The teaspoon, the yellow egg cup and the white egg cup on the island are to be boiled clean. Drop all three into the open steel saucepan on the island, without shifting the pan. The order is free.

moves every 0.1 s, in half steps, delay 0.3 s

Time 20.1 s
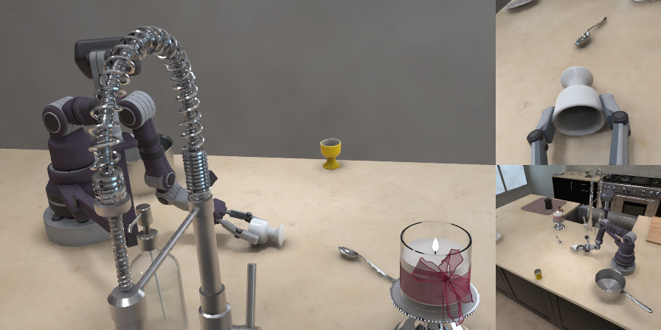C524 R490664534588538474471500404047e440599541

hold
hold
R498500500
R485500505
R467500510
R458500514
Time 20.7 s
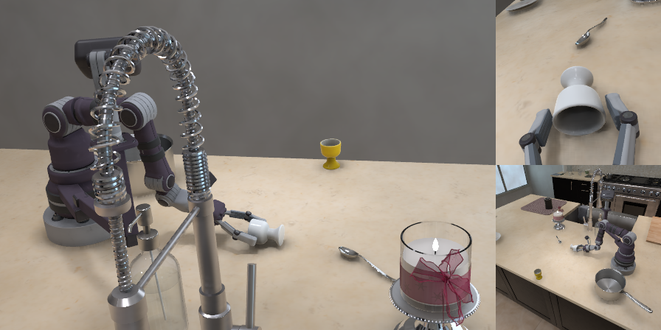C524 R490664534589538474471500404058e440600541

R455500511500500500462
R465502497
R476500480
R486500470e508516523
R490498469e507516513
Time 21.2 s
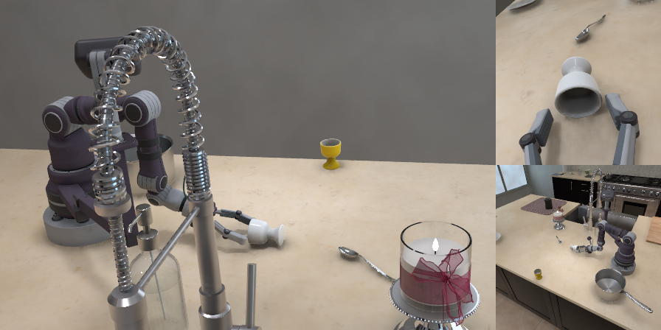C524 R484664536589538474472500404058e442600546

R494500477e503514506
hold
hold
hold
hold
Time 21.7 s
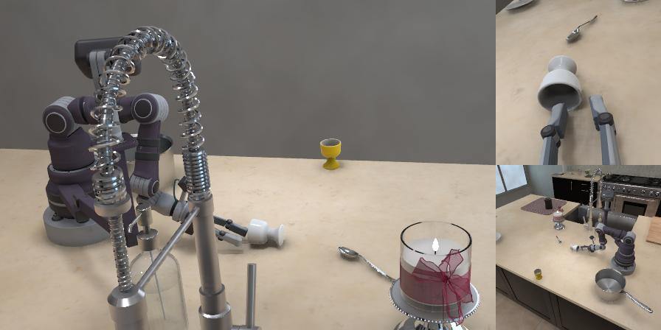C524 R481664531589538474472500404021e445603551

R508498499
R517496495500502500500
R523494494
R525494491
hold
R509496496
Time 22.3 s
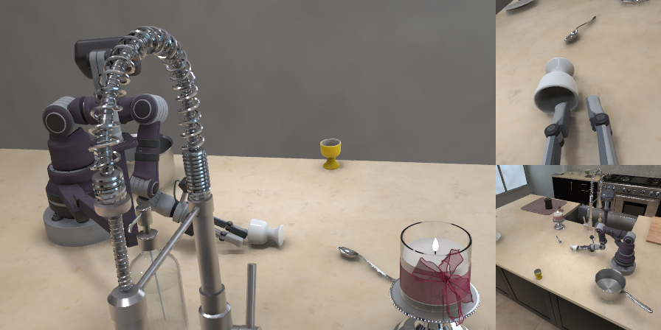C524 R481664531589538474471500404020e444602549

R504498499
hold
hold
R500500500498500500480
hold
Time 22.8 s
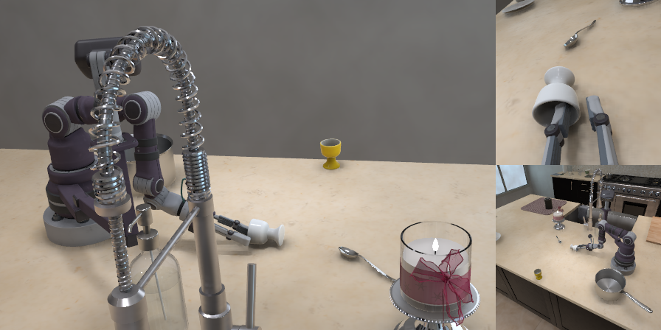C524 R485663529589538473471500404020e442599544

hold
hold
hold
hold
hold
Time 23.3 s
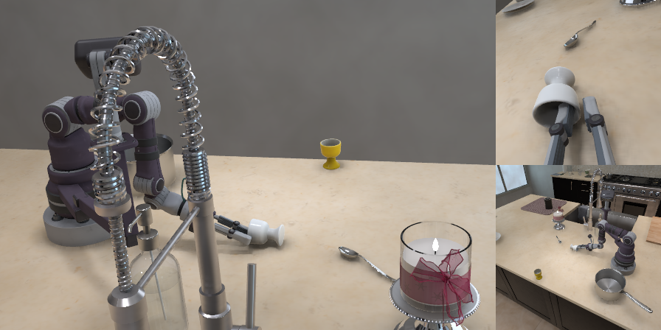C524 R485663529589538473471499404008e442599544

hold
hold
hold
R514484499488496502500
R530464498473490507500
R552440496452480513500
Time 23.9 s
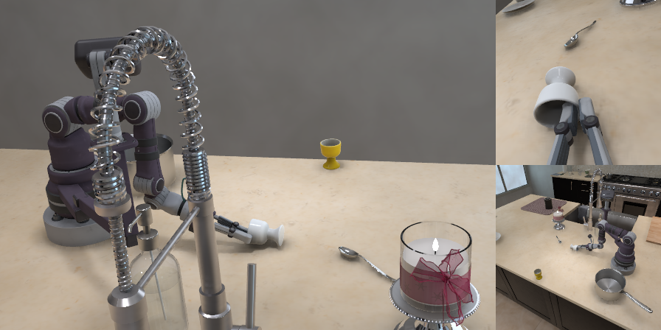C524 R485663530589537473471499404004e442599544

R568426493436474518500
R578432491425472522500
R580448491423472523500
R580468491423472523500
R578482491425472522500
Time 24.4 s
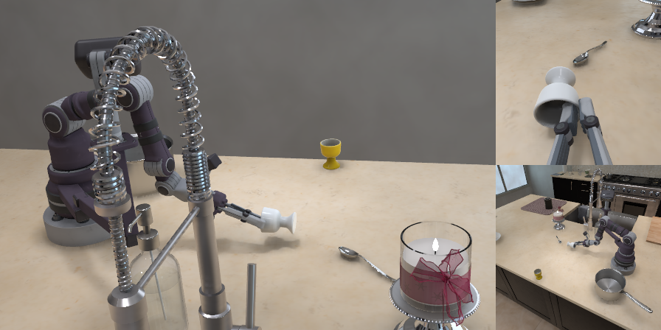C524 R493654529589537473483472406004e440592544

R578492493425472522500
R578496493425470522500
R578496495427470522500
R576498494427470522500
R574502494429472524500
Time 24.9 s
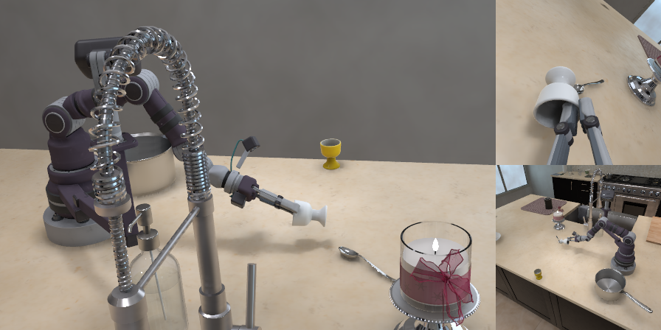C524 R509648527588537470508426433004e442591550

R568508495433474521500
R549522501452480515500
R529532505471486510500
R511528504
hold
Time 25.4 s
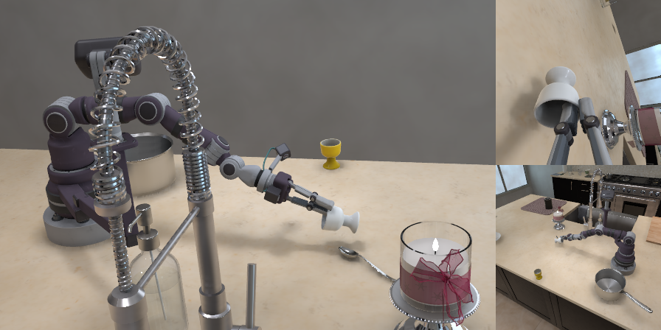C524 R524648525588536468530407478004e446604554

R500508502
R500504502
hold
hold
R502504500498504500500
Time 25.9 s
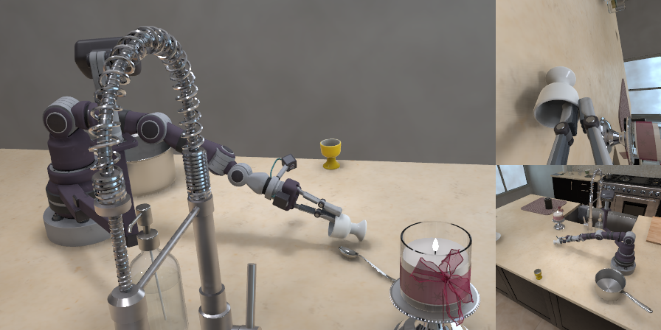C524 R527652525588536469533407487004e445613554

R502508498498508498500
R503510495498510498500
R501510494498510498500
R498506488500510498500
R495502483500508498500
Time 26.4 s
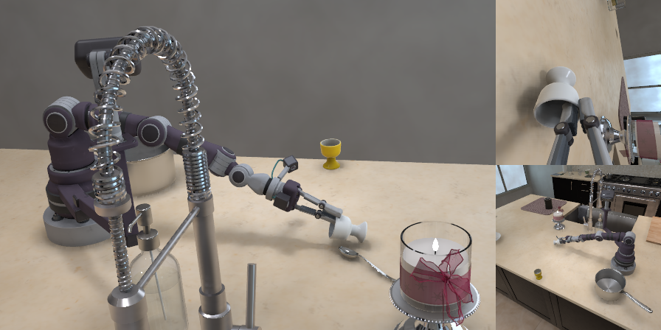C524 R527653525587535467533406487004e445615554

R492502479500508498500
R491500475500506500500
R491500473500506500500
R490500471500506500500
R490500471500508500500
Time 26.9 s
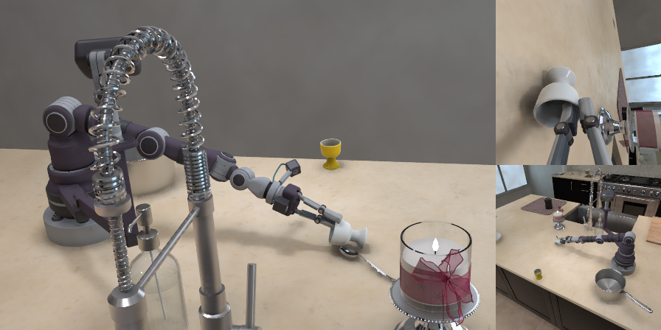C524 R526654522586534461531406486004e443621553

R488500472500508500500
R489498474500512502500
R488498478503516504500
R485496485503522506500
R482496489505528507500
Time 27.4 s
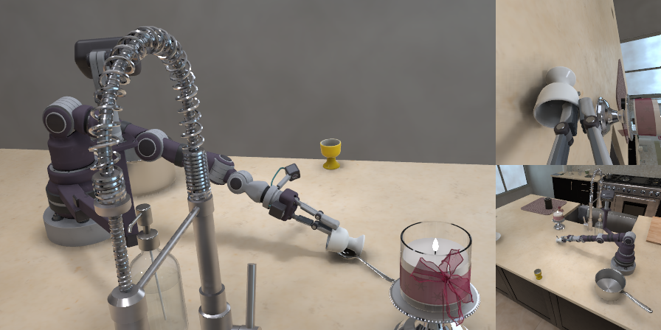C524 R524654516583535457531406484004e443621551

R478496494505530507500
R473498499503532506500
R469498500503530504500
R467498500500530502500
R465500499500528500500
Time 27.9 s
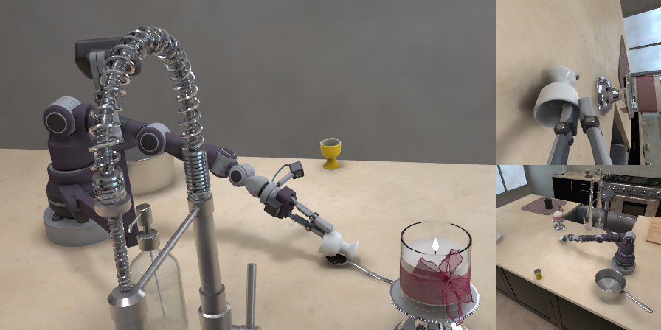C524 R521654513574539445532408476004e444619553

R465500497500528500500
R465500497500526500500
R462500495500526500500
R462500493500524500500
R462500491500524500500
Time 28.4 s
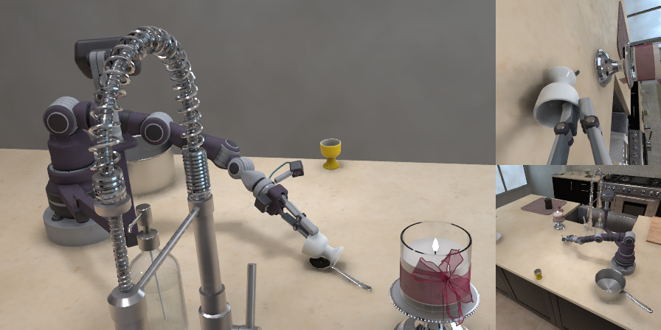C524 R514654513561540431527409470004e445615558

R464498491500522500500
R466500492500520500500
R470500493500516500500
R476500492500514500500
hold
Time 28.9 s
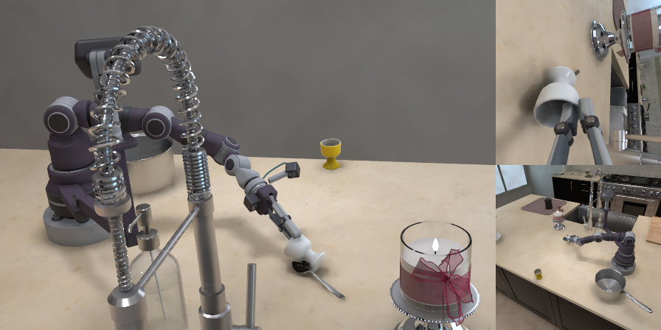C524 R507654512548541422522409466004e446613560

hold
hold
hold
R491500496498498500500
R481500496500494500500
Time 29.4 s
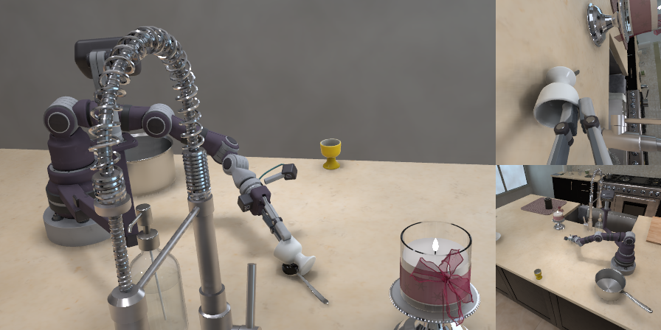C524 R503654511543541419519409464004e446612561

R470498491500488500500
R459498489500484500500e497432484
R453498487500482500500
R448500483500480500500
R448502481500480500500
R450502481500480502500
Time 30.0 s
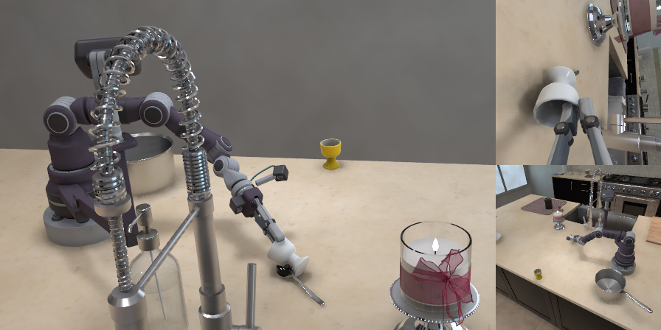C524 R499653509547540421521408466004e446604558

R456502484500484502500
R465500486500488502500
R478500490500492500500
hold
hold
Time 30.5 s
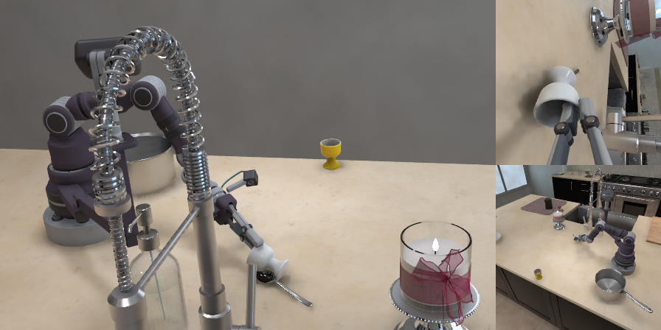C524 R489654506558540429526408469004e444595554

hold
hold
hold
R503480504
R503456507500500502500
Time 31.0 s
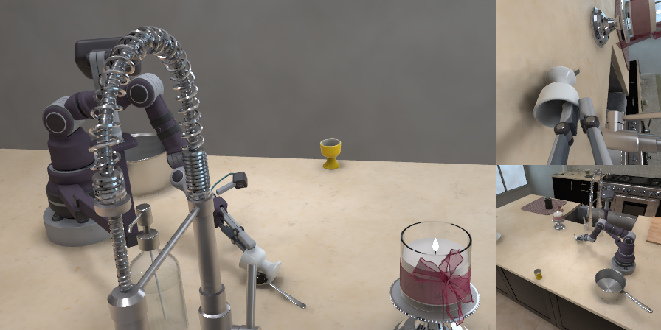C524 R486654505560540431527408470004e443593553

R496422519500496508500
R484402532497492515500
R472396554493486526500
R464402576489480537500
R462420601487474547500
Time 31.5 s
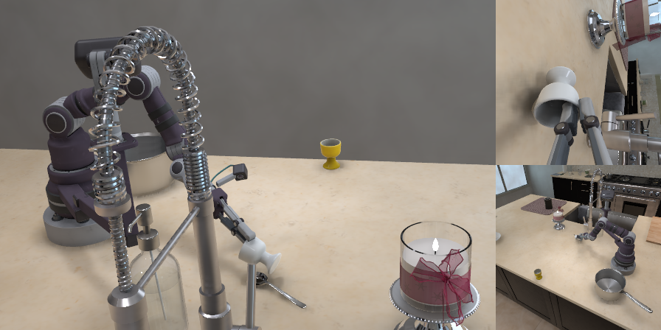C524 R486648506560541431528409470004e442588554

R463440617486468554500
R465456627485462558500
R464466631485458558500
R462470633487456558500
R460472634487454558500
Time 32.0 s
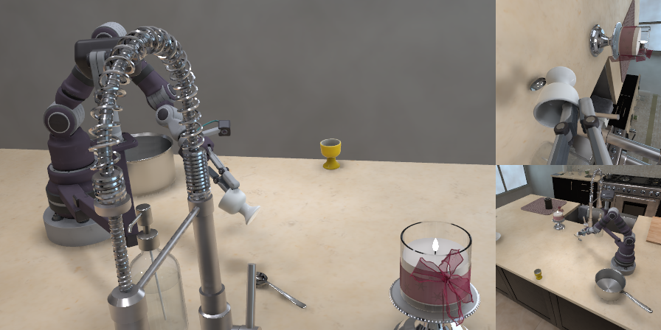C524 R480629522557552437554418482004e427568562

R454476633488452555500
R446480632490450553500
R437484628491448551500
R428486624493446548500
R419490619493446546500
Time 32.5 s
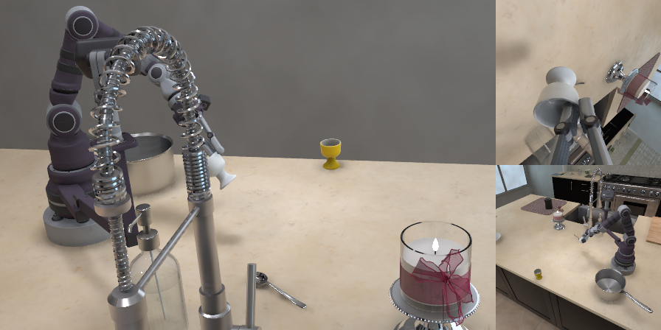C524 R472623549551568447583445510004e414562569

R412494615494446544500
R407498609495446540500
R402500606497446537500
R397502599497448535500
R392504598498448533500
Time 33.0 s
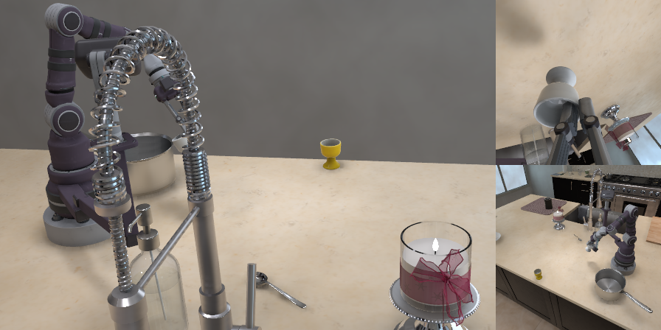C524 R458620574544581461586475544004e406560570

R390506594500448531500
R390506594502446530500
R391508590501448528500
R398512585503450524500
R419520566501462518500
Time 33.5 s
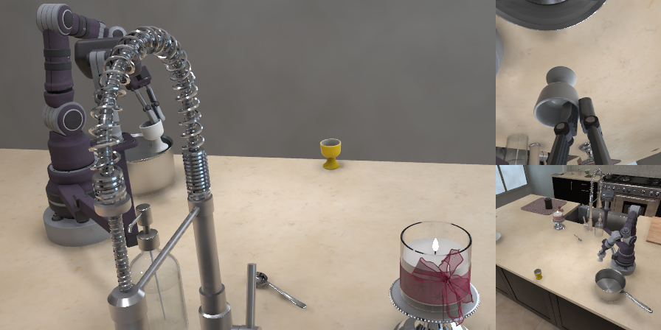C524 R437620594536590474568494573004e402560571

R445528545503474514500
R470524524501486508500
hold
R495506505
hold
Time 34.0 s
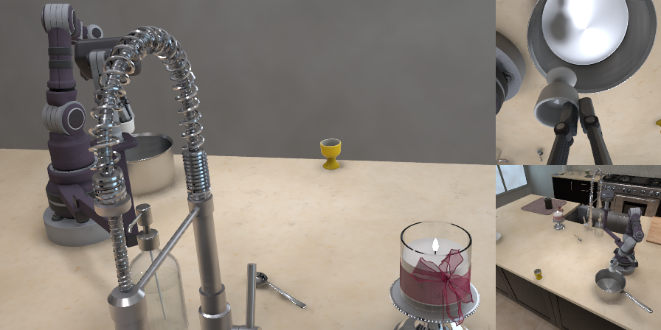C524 R419623609529595484543502590004e403561576

hold
hold
R502518500
R502540500
R502566498
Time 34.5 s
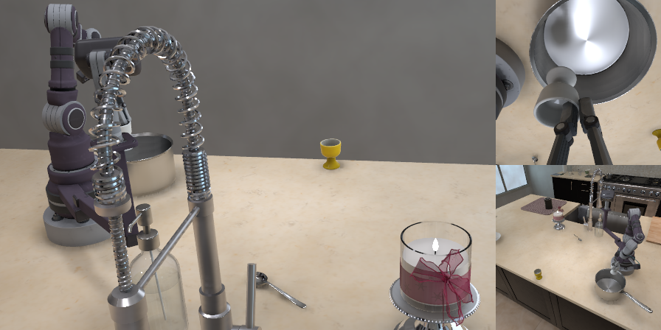C524 R418625611527595486540502592004e403561577

R502582498
R502590498500498502500
R500586498
R500572500
R500554500
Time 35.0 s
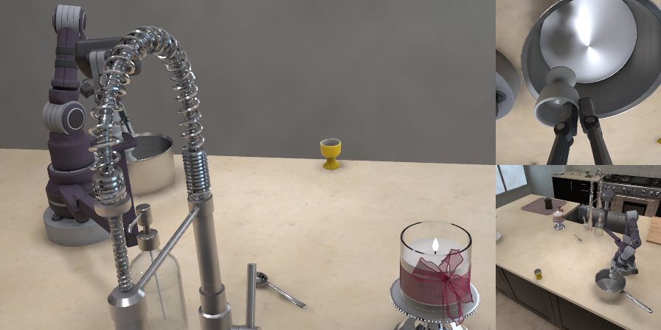C524 R418636611528595485540502592004e406563581

R500542500
R500532500
R500522500
R500510500500500500514
hold
